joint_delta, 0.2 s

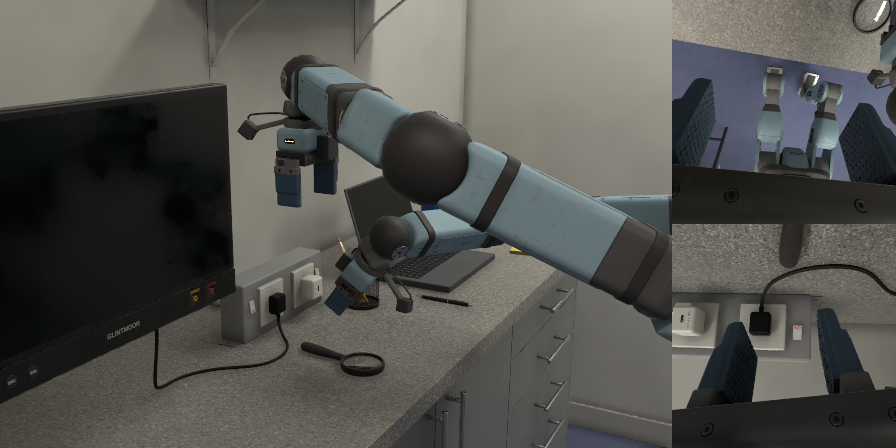R joints 81 11 -82 76 -136 80 58, 762 -6 127, 62 -6 -79, -9 98 -15, 47. L joints 120 26 -107 69 -64 97 -139, 701 205 378, 0 0 -100, 0 -100 0, 94. Torso joints 303. Camera 30 1257 648, 49 -83 -25, -86 -51 -1

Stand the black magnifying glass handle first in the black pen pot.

R480490523489488510599500
